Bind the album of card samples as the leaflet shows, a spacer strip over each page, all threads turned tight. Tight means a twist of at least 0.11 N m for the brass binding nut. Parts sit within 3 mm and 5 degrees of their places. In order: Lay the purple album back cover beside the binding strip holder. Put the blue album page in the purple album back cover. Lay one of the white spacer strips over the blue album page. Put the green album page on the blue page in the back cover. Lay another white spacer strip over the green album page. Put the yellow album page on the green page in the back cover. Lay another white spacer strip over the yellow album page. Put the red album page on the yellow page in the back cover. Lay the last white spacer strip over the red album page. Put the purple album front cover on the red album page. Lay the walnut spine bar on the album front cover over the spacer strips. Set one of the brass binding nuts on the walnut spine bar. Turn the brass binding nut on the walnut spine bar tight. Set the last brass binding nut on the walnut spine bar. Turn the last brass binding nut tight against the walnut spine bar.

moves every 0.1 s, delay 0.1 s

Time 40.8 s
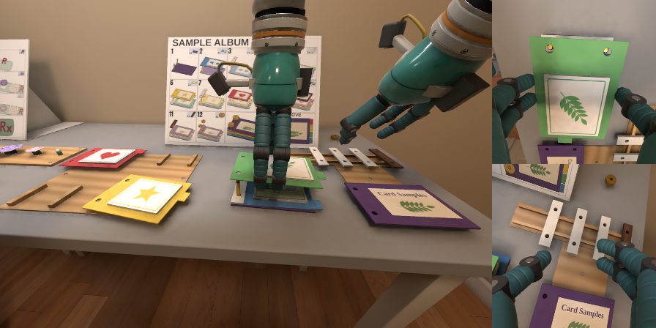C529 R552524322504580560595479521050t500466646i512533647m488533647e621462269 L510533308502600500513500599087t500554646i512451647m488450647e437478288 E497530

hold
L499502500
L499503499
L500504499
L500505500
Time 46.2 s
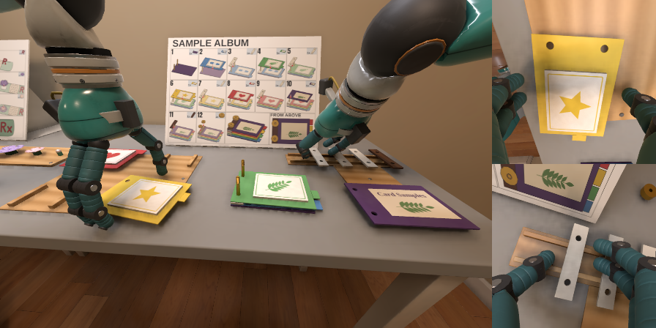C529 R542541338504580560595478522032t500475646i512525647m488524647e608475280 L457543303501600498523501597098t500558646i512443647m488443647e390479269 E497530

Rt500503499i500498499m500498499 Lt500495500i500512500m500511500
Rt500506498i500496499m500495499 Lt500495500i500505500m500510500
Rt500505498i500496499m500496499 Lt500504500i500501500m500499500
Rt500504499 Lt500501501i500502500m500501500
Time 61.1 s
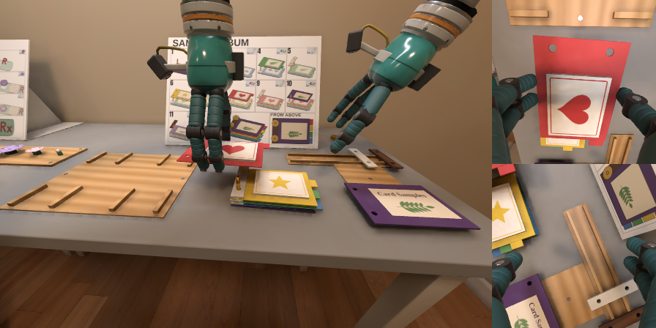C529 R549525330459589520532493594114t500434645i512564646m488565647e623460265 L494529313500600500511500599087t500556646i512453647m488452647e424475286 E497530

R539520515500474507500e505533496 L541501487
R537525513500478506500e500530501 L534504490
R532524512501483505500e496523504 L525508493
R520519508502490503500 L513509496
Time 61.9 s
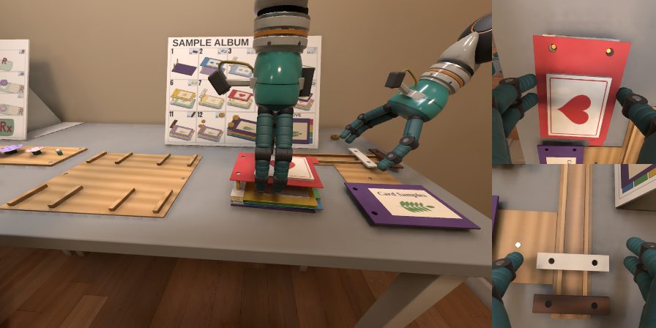C529 R567538337446584505498494600113t500434645i512564646m488565647e623475266 L510533308500600500511500599087t500556646i512453647m488452647e437478288 E497530

hold
R501506500500499500500t500503500i500496500m500497500 L499500500
R502511500500498500500t500512500i500488500m500489500 L499501499
R501509500i500487500m500489500 L500503500
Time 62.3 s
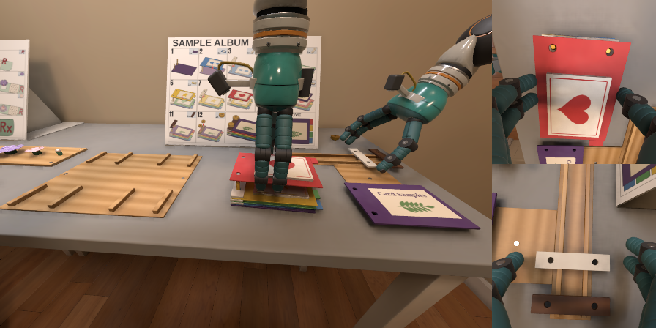C529 R567540337446584504497494600106t500438645i512560646m488561647e623477266 L510534308500600500511500599087t500556646i512453647m488452647e437478288 E497530

Rt500509500i500488500m500489500 L500505500
Rt500505500i500494500m500489500 L500508500
R500500500t500504500i500494500m500496500 L500511499
Rt500501500i500499500m500501499 L500513500
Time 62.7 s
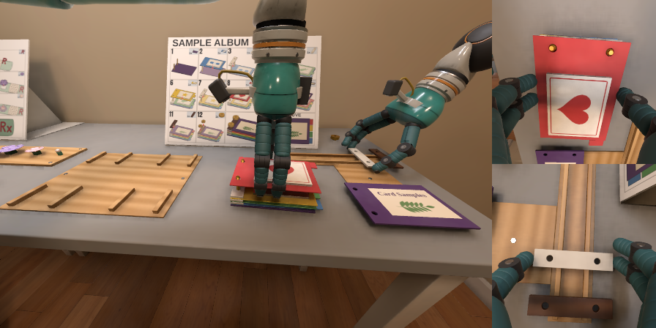C529 R567541337446584504497493600086t500446645i512549646m488550647e623477266 L510537307500600500511500599087t500556646i512453647m488452647e437480288 E497530

Rt500498501i500497500m500499500 L500512500
Rt500498501m500497500 L500507500
Rt500503500i500493500m500492500
Rt500505500
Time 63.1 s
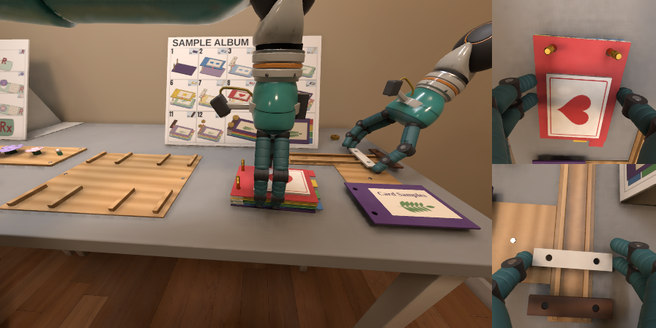C529 R567541337446584504497494600086t500445646i512546646m488549647e622477266 L510540307501600500511500599087t500556646i512453647m488452647e437482288 E497530

Rt500506500i500494500m500493500
Rt500506500i500496500m500493500 Lt500496500i500504500m500503500
R500495500 Lt500499500i500501500m500501500
R498488499m500492500 L500499500t500501500i500499500m500499500
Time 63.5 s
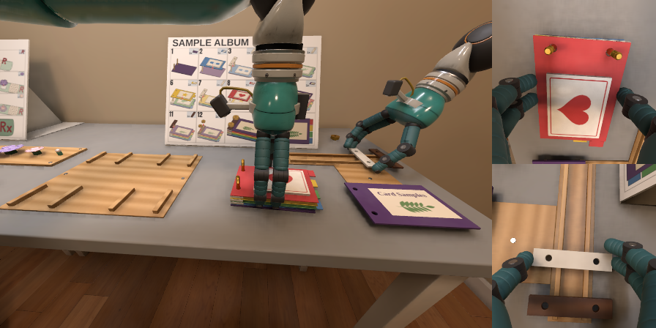C529 R567541337446584504497494600081t500446646i512540646m488549646e622477266 L510540307501600500511500599087t500556645i512453647m488452647e437482288 E497530

R491481497 Lt500502500i500498500m500498500
R483477494 Lt500503500i500496500m500496500
R474476491 L499499500t500504500i500495500m500495500
R468478489 L499498500i500491500m500492500
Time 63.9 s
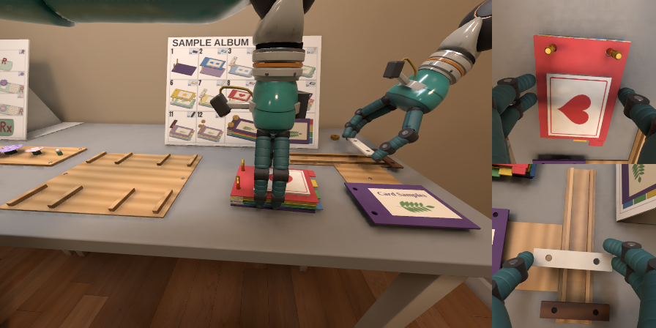C529 R562532335446584504497493600081t500446646i512539646m488549646e623473266 L510540307500600500511500599092t500559645i512450647m488450647e437481288 E497530

R464485487499501500500 L500492500t500501500
R462491486 L500485500t500499500
R461497485e493496508 L497478501500499500500e497484502
R460500485500501501500 L492474501500495500500t500499500
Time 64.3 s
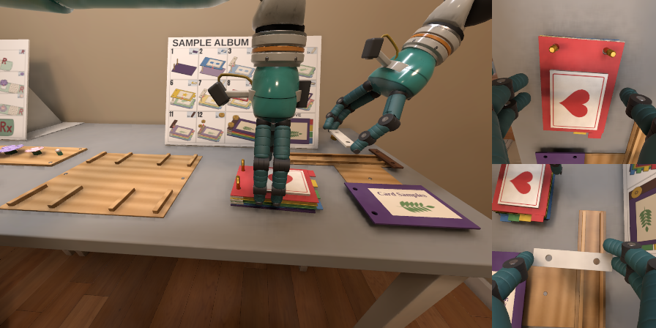C529 R546526329446584504498494600081t500446646i512539646m488549646e622470267 L510536307500600500511500599101t500560645i512442647m488443647e437480288 E497530

R460500486 L479481501500486500500
R460501485 L466492500500477500500
R459500485500501500500 L458498501500466500500
R459500485 L455499502500456500500
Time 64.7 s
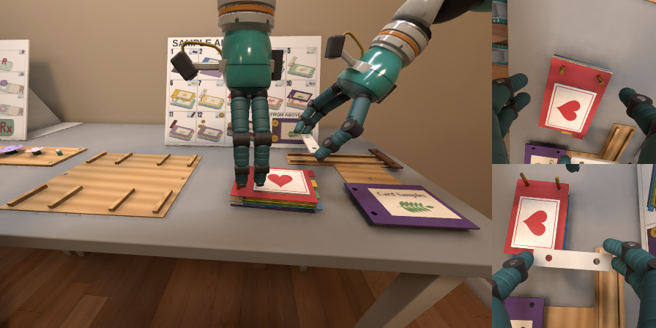C529 R526527322446584504499494600081t500446646i512539646m488549646e616471274 L496529308501600500476500597100t500559645i512442647m488443647e424476287 E497530

R460501486 L455500501500450501500
R461501485500501500500e480499517 L455500501500447501500
R460500485 L455500501500446500500e462499484
R461501486 L455500501500446500500e463497482
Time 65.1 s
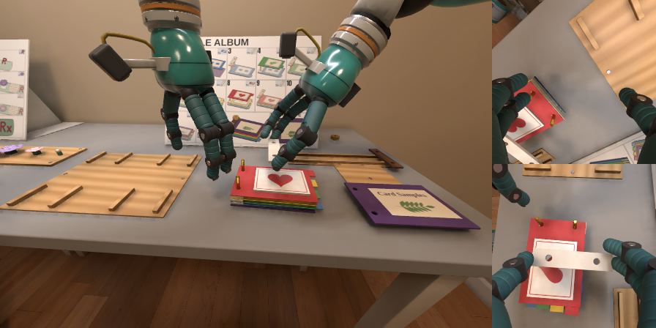C529 R510527316446584505500494600081t500446646i512539646m488549646e609471279 L479529308500600501420500560100t500559645i512442647m488443647e411477282 E497530

R468504489 L455500501500446500500
R478509491 L456501501499446500500
R489509495 L456499501500446500500
R497508499501500500500 L455499501500446501500
